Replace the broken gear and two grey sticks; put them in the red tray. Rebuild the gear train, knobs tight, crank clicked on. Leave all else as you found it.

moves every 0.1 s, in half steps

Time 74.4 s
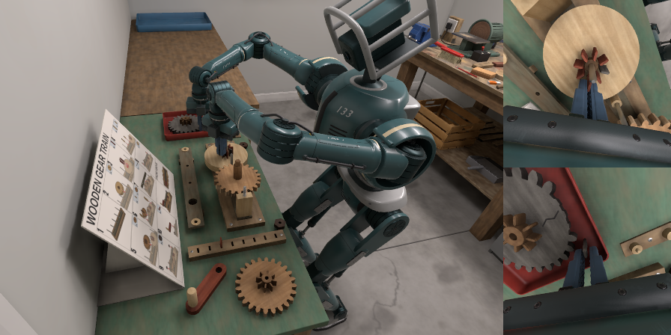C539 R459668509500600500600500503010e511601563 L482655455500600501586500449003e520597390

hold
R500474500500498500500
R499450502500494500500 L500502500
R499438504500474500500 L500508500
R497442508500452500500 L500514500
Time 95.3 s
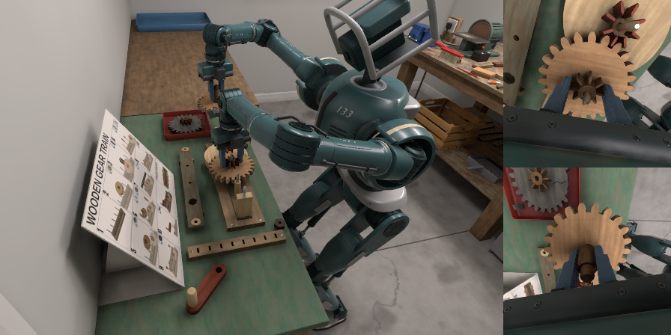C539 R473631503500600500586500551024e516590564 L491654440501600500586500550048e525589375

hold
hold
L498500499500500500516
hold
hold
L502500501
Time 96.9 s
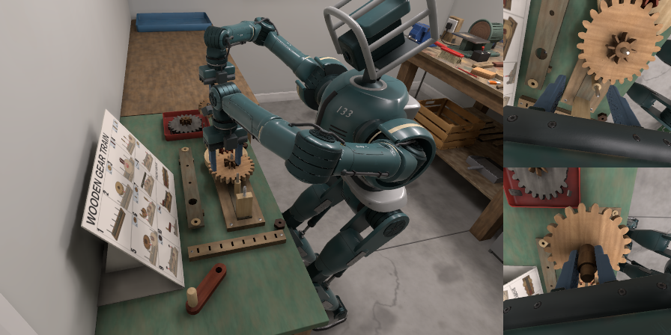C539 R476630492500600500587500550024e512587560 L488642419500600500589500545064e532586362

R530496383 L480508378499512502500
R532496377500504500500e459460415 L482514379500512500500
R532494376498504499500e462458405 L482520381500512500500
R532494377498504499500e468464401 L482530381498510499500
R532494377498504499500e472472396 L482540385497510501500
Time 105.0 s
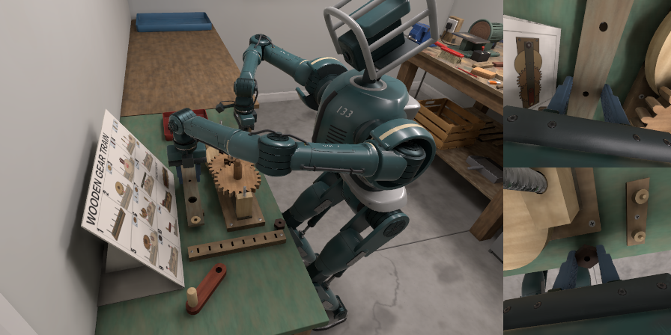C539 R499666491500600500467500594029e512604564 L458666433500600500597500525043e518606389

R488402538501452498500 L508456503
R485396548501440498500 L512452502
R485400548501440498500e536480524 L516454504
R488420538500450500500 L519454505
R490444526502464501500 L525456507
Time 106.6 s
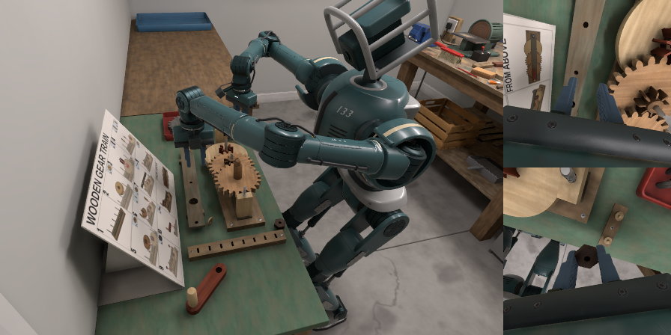C539 R496656498501600500427501568029e519603570 L464651435500600500597500525032e520596386

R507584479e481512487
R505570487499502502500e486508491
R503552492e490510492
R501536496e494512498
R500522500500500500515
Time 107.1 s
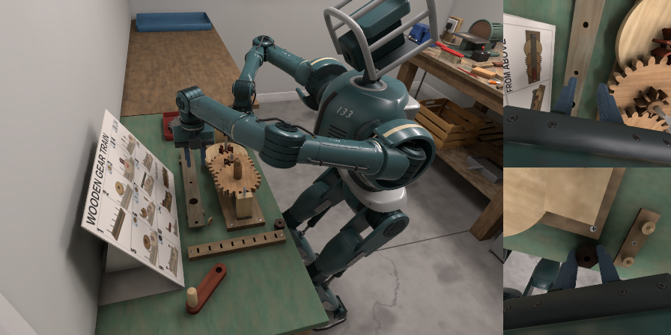C539 R497673495500600499428501569029e515606568 L464651435500600500597500525032e520597386

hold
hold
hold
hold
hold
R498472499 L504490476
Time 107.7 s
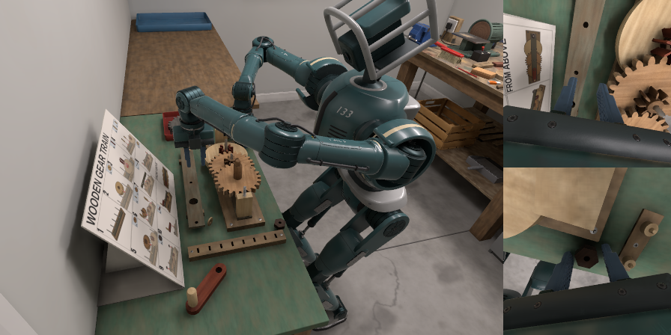C539 R497674495500600499428501569044e515607568 L464651435500600500597500525032e520596386

R494444498500502500500 L510480455
R480420491500504500497 L513474445
R463408484500506500500 L510480455
R446400478500508500500 L505488474
R437400473500510500500e470452459
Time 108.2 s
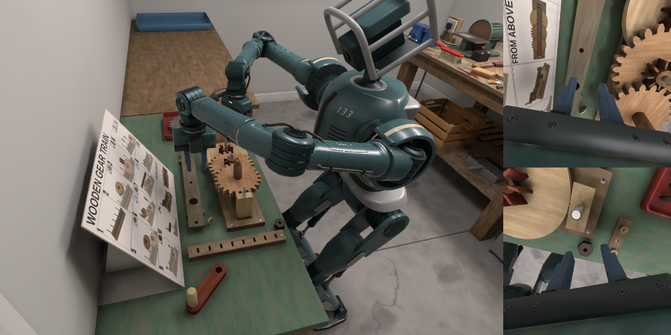C539 R490653492500600499431501572041e513600565 L467647424499600500597501525032e524594376

R434406472500510500500
R432420471500510500500
R434454472500510500500
R433488474500510500500
R425532471500512500500
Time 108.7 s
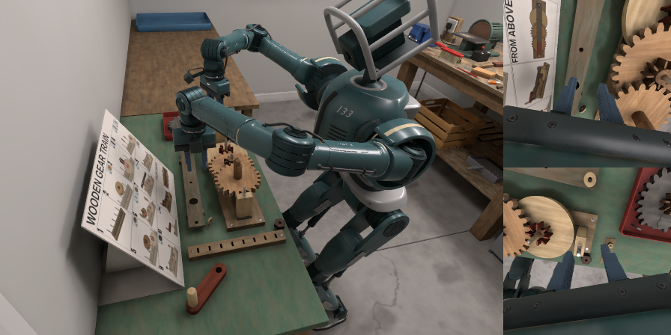C539 R473637484500600499438501578041e505592552 L467646424500600500597500525032e524593376

R417564466500514500500e461512448
R415582465500514500500
R421582467499512502500 L501500498
R437568475501510503500
R455548484501508503500
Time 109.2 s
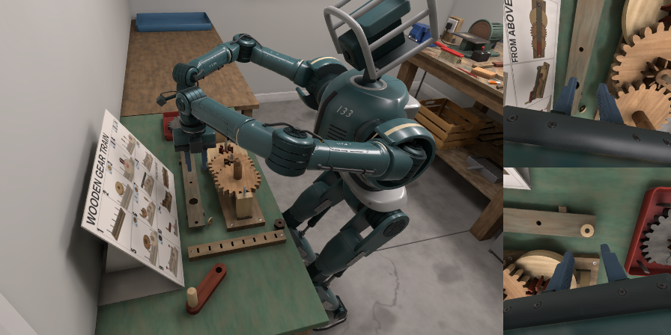C539 R453655476501600500447501585041e495597538 L467647424500600500597500525032e524593375

R477526492 L500500500
R492510497
hold
hold
R500524500
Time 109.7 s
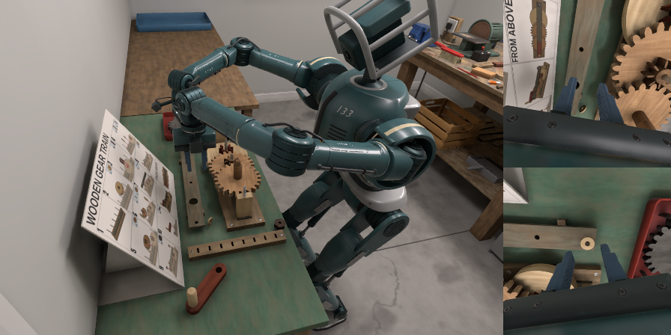C539 R450658474500600500449500586041e494599536 L467646424500600500597500525032e524593375

R500546500
R501552503
R499540502
R500522500
R500508500
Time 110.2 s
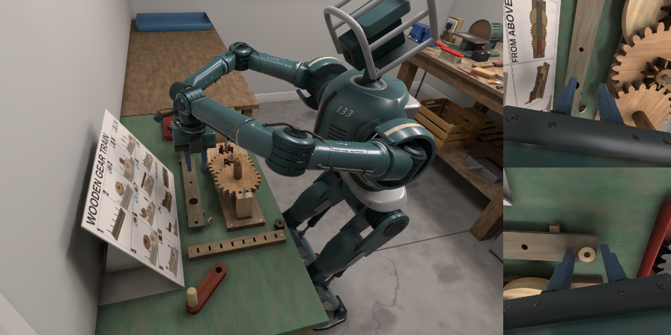C539 R450668475500600500449500586041e493603536 L467647424500600500597500525032e524593375

hold
R500500500500500500473
hold
hold
hold
hold
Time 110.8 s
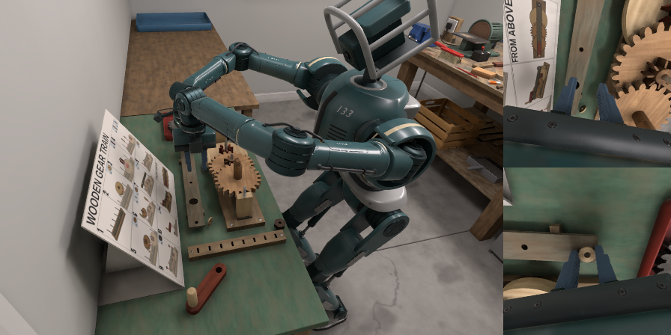C539 R450668475500600500449500586024e493603536 L467647424500600500597500525032e524593375

hold
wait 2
R502476507 L491516512500502500524
R505452521498502499500 L481532523
R509438550498504499500 L473548535
R513438577501508498500e533472557 L469554540
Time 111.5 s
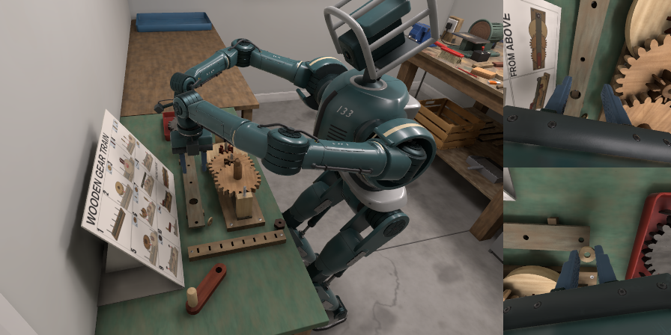C539 R451660480500600499450501587024e496601541 L463652428500600500597500524051e521597381

R515436593500510500500e543476569 L474550535
R518438598500510500500e549482571 L480534525
R518442598501508498500 L489516513
R516446591503508499500
R512458572503508499500
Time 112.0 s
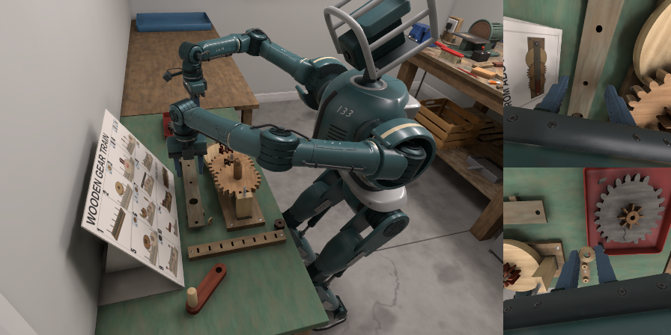C539 R454644504500600499457501590024e507596558 L459660434500600500597500524056e519602389

R509470550
R505484527500502500500
hold
hold
hold
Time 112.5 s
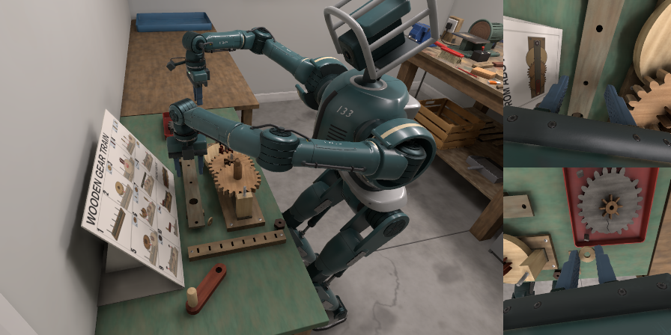C539 R455640512500600499459501591024e511597562 L459660434500600500597500524056e519602389

hold
L500522500
L501544498
L501550498
L500536500
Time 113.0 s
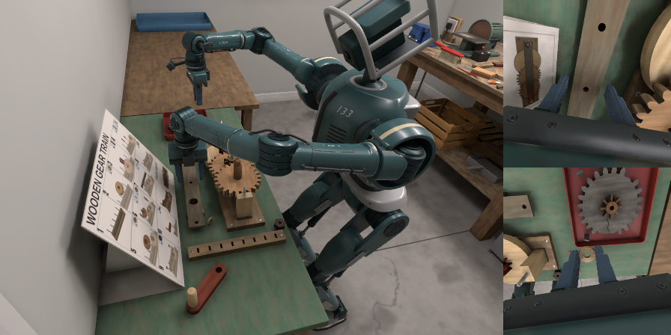C539 R455640511500600499459501591024e511597562 L459666434500600500597500524056e518606389

L500520500
hold
hold
L500498500500500500476
hold
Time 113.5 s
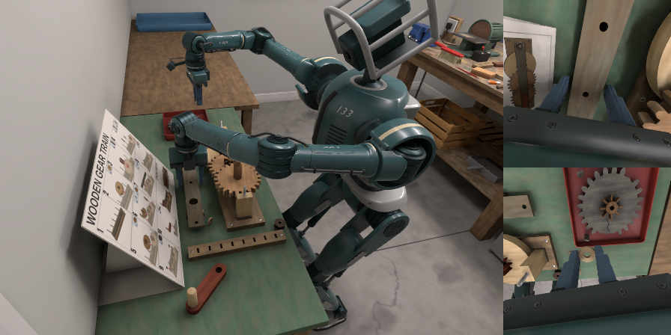C539 R455640511500600499459501591024e511596562 L459669434500600500597500524050e518607389

hold
hold
hold
hold
L500490500
L502478501
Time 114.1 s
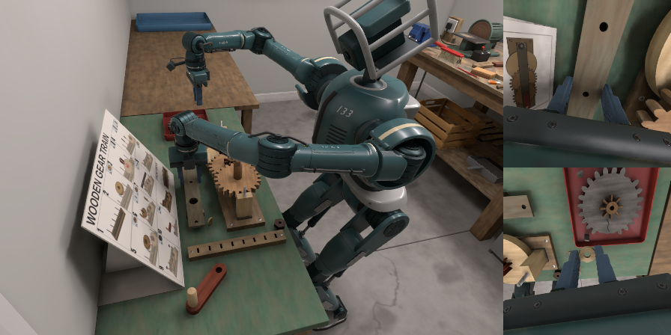C539 R455640511500600499459501591024e511596562 L459668434500600500597500524043e518607389

L504464501
L508458503
L511452504
L516452504
L519454505
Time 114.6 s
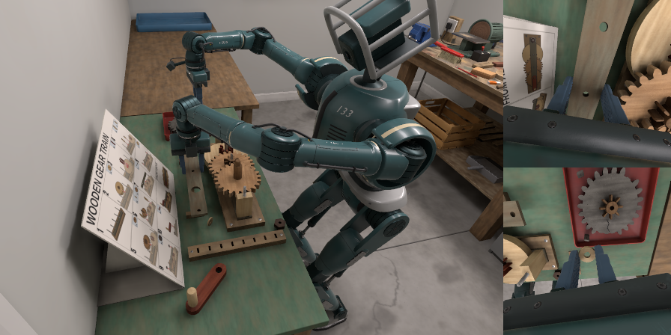C539 R455640511500600499459501591024e511596562 L461658434499600500597501524043e519601387

L523456506
L527458508
L530460506501498498500
L531460507
L531462509
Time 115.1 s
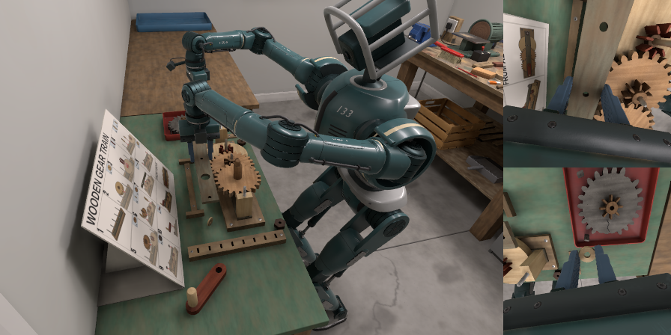C539 R455640511500600499459501591024e511596562 L469647436500600500597500525043e521594383

L533464510
L533464508
L535464509
L535466509
L535466510500498500500
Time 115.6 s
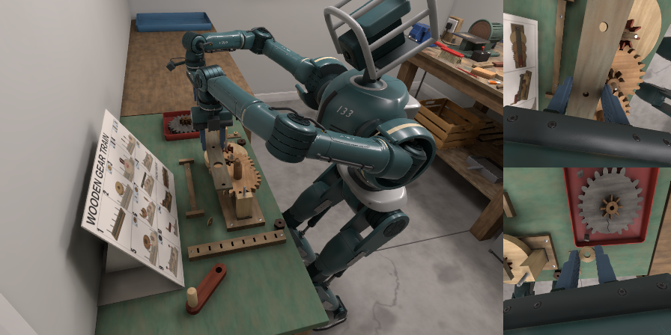C539 R455640511500600499459501591024e511596562 L479637439500600500597500525043e524588380

L535466509
L537466509e513472492
L537466509
L533472510
L529482508
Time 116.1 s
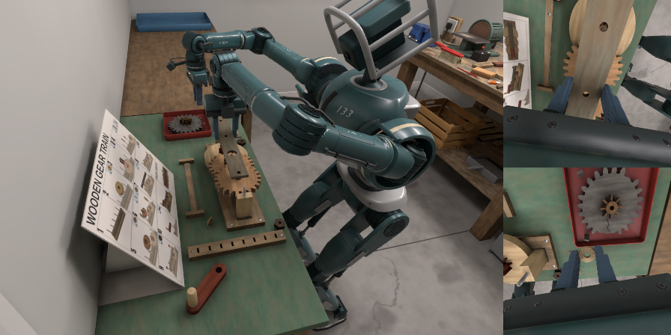C539 R455640511500600499459501591024e511597562 L488629441500600500597500526043e527582378

L523498506
L518510504
L510520502
L504520501
L500514500
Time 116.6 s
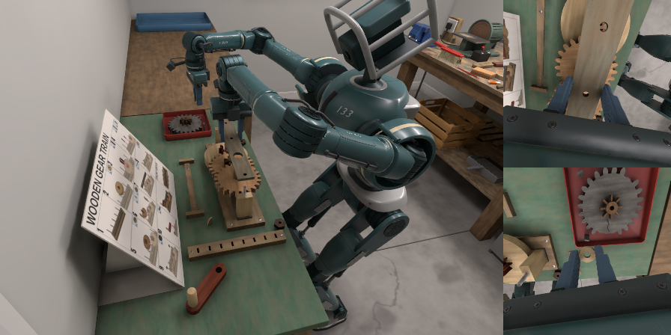C539 R455640511500600499459501591024e511597562 L491632442500600500597500526043e527582377

hold
L500500500
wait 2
L500506500502498501500
L499516502
L500524500
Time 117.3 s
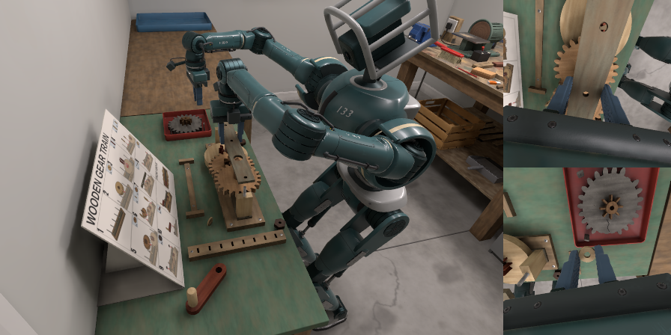C539 R455640511500600499459501591024e511597562 L491635442500600501596500527043e527583376

L500528500
L500526500
L500522500
L500512500
hold
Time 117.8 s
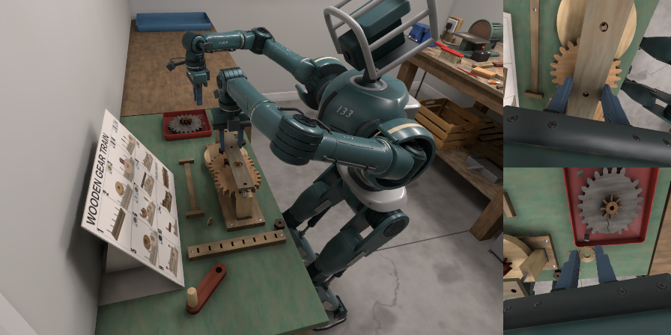C539 R455640511500600499459501591024e511597562 L491640442500600501596500527043e526586376

hold
L500500500497500501500
L500502500
L500506500
L500512500
L500516500
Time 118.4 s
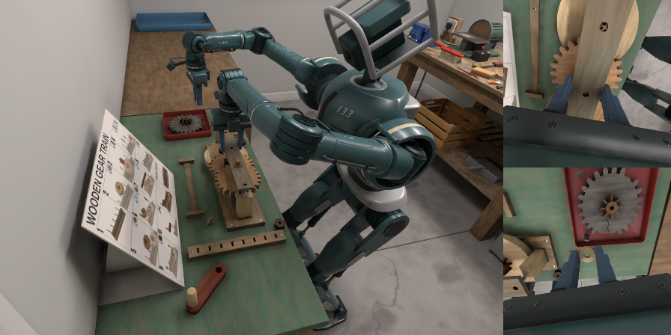C539 R455640511500600499459501591024e511597562 L491641442499600500596501526043e526586376

L500518500
L500522500
L500526500
L500524500
L500520500
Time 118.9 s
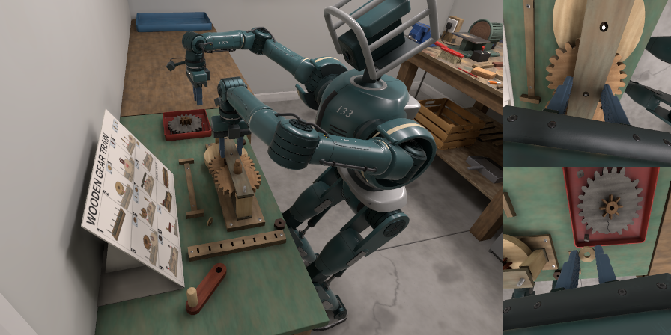C539 R455640511500600499459501591024e511597562 L491647442499600499596501527043e525589376

L500512500
hold
hold
L500502500500500500513
hold
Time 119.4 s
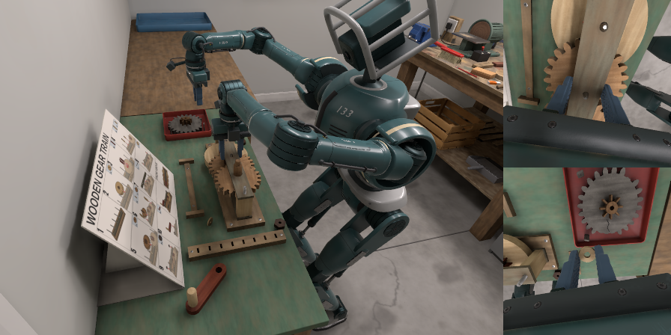C539 R455640511500600499459501591024e511597562 L491649442500600499596501527048e525590376

hold
hold
R501500496 L500494500
R513496481 L499470497
R531492462 L497444490502504501466
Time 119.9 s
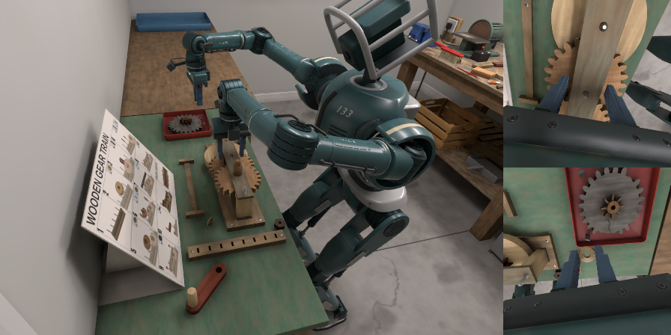C539 R456640510500600499459501591024e511596562 L491647442500600499596501527056e525589376

R549484441500498500500 L491428467506512502500
R560480424500496500500e494480487 L482428438510522502500
R565480415e487474476 L474440412515532501500
R567484416e484476473 L471458398517538500500
R558492427498498499500e484482473 L473496399515536499500
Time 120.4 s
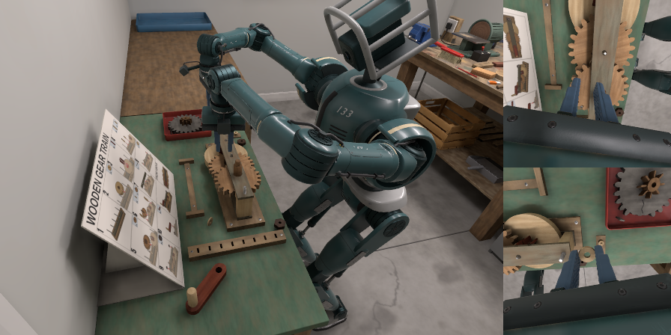C539 R472636491500600500458500591024e508592557 L486630425499600510600500505022e532587361

R546504444 L476534406513534498500
R527522465 L479570416513532498500
R512530483501498498500 L479590422511530498500e519556454
R504524495 L482602427510528497500
L484598433509526499500
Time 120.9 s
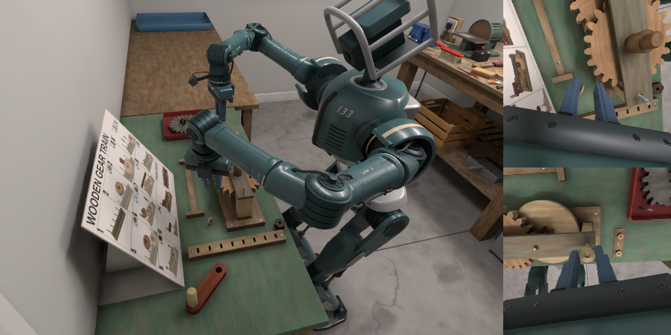C539 R479640483501600500456500590024e505591553 L481647403505598521597500477022e538601347

L490580445509520499500
L493556461505514498500
L496528482
L498510495500502500500
hold
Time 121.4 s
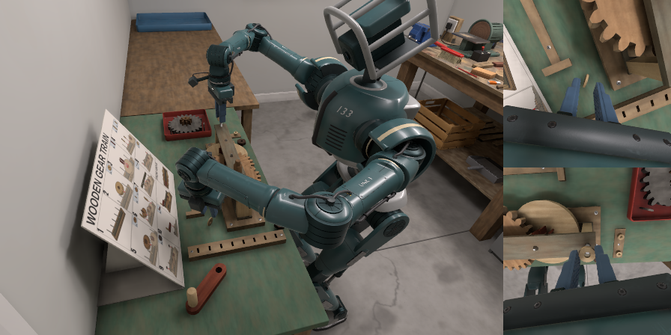C539 R479640483501600500456501590024e505591553 L479660394509596525594500466022e539609345

hold
hold
hold
L501498503
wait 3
R500506500 L500520500500510500500
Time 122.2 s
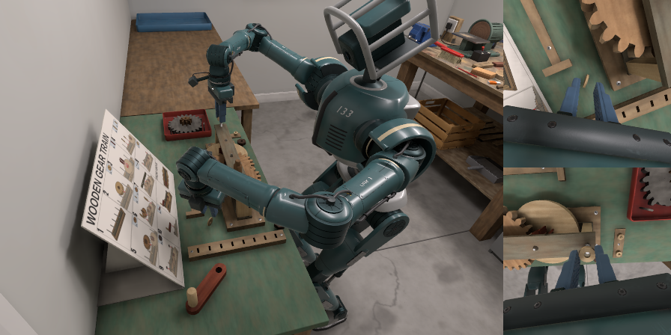C539 R479640483500600500456501590024e505591553 L479660395509596525594500466022e539609345

R500512500 L500538500500518500500
R497514501 L500546500500516500500
R500512500 L501538498
L501522498
R500502500
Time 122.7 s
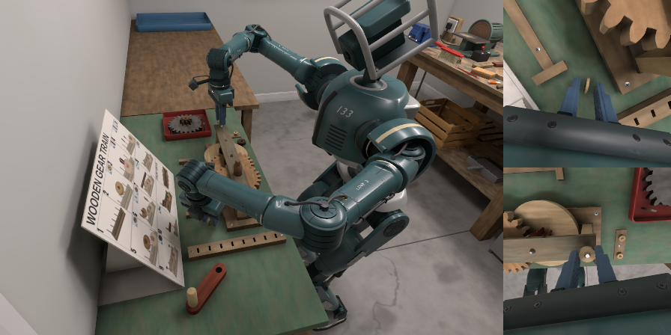C539 R479643483501600500456500590024e505592554 L479669395511596524590500457022e538613345

hold
L500500500500500500478
hold
hold
hold
hold
